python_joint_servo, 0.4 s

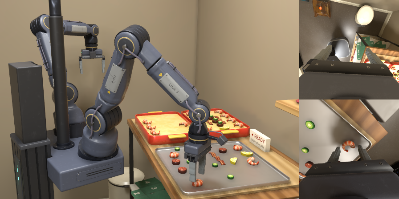R joints 65 11 10 108 -18 45 22, 246 -529 57, 0 0 -100, -92 -39 0, 57. L joints -10 -7 -31 95 -23 84 54, 310 432 265, 0 0 -100, 96 -27 0, 110. Torso joints 518. Base. Camera -488 -1331 601, 54 80 -25, 83 -56 0
right.servo_j([1.136, 0.195, 0.166, 1.887, -0.318, 0.790, 0.384])
right.gripper.move(0.057)
left.servo_j([-0.169, -0.127, -0.541, 1.658, -0.393, 1.463, 0.944])
left.gripper.move(0.110)
torso.move(0.518)
base.move(0.000, 0.000, 0.000)

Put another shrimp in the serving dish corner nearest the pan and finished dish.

right.servo_j([1.134, 0.235, 0.158, 1.899, -0.338, 0.742, 0.377])
